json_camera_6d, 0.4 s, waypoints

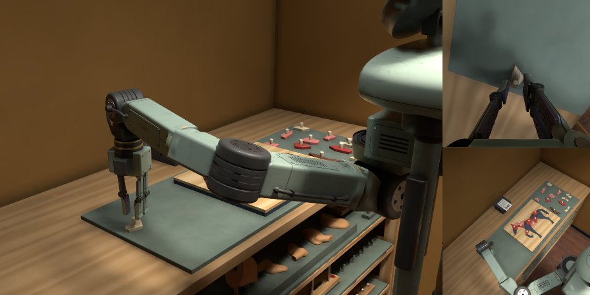R -204 140 1228, 1 94 34, 95 10 -31, 26. Base. Camera 617, 0 -94 -34
{"arm": {"position": [-0.204, 0.140, 1.228], "rotation": [0.325, -0.325, 0.888, 0.945, 0.099, -0.310], "gripper": 0.026}, "base": [0.000, 0.000, 0.000]}

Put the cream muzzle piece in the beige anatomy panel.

{"arm": {"position": [-0.205, 0.156, 1.234], "rotation": [0.325, -0.325, 0.888, 0.945, 0.099, -0.310], "gripper": 0.026}, "base": [0.000, 0.000, 0.000]}
